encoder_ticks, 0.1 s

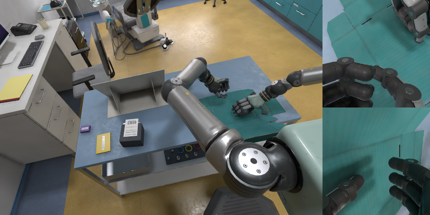R joints 84 40 -116 103 -20 13 62, 491 -5 36, -1 74 -67, 0 67 74, 34, tips 0 -26 145, 23 26 146, 0 25 147, -23 26 147. L joints 88 26 -107 69 -49 39 105, 604 39 81, -18 -62 -76, -80 54 -25, 0, tips 0 0 145, 23 -11 108, 0 -11 108, -23 -11 108. Torso joints 778. Base. Camera -44 410 893, 62 1 -78, -14 -98 -13
3006,2507,724,3220,1819,2202,2748,34,0,-26,145,23,26,146,0,25,147,-23,26,147,3054,2343,826,2836,1491,2492,3237,0,0,0,145,23,-11,108,0,-11,108,-23,-11,108,778,0,0,2048

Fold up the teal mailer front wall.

2981,2502,730,3201,1822,2201,2732,35,0,-27,145,23,26,146,0,25,147,-23,25,147,3095,2296,759,2800,1506,2516,3166,0,0,0,146,23,-11,108,0,-11,108,-23,-11,109,781,0,0,2048
